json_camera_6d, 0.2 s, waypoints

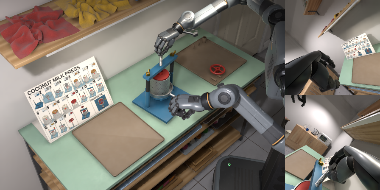R 97 -219 1814, -38 82 42, -71 3 -70, 15, tips 15 31 123, 25 64 125, 6 60 124, -13 40 63. L 135 72 1353, -33 62 71, 92 38 9, 24, tips 17 -18 124, 26 -74 125, 6 -44 75, -13 -40 66. Base. Camera 2236, 0 -71 -70
{"right": {"position": [0.097, -0.219, 1.814], "rotation": [0.589, 0.568, -0.576, -0.714, 0.031, -0.699], "gripper": 0.015, "thumb": [0.015, 0.031, 0.123], "index": [0.025, 0.064, 0.125], "middle": [0.006, 0.060, 0.124], "ring": [-0.013, 0.040, 0.063]}, "left": {"position": [0.135, 0.072, 1.353], "rotation": [0.213, -0.687, 0.695, 0.920, 0.381, 0.095], "gripper": 0.024, "thumb": [0.017, -0.018, 0.124], "index": [0.026, -0.074, 0.125], "middle": [0.006, -0.044, 0.075], "ring": [-0.013, -0.040, 0.066]}, "base": [0.000, 0.000, 0.000]}

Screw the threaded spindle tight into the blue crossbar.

{"right": {"position": [0.097, -0.218, 1.810], "rotation": [0.357, 0.652, -0.669, -0.822, -0.120, -0.556], "gripper": 0.000, "thumb": [0.019, 0.043, 0.120], "index": [0.024, 0.057, 0.123], "middle": [0.006, 0.056, 0.122], "ring": [-0.013, 0.041, 0.061]}, "left": {"position": [0.135, 0.074, 1.353], "rotation": [0.213, -0.688, 0.694, 0.920, 0.380, 0.095], "gripper": 0.024, "thumb": [0.017, -0.018, 0.124], "index": [0.025, -0.073, 0.125], "middle": [0.006, -0.044, 0.075], "ring": [-0.013, -0.040, 0.066]}, "base": [0.000, 0.000, 0.000]}
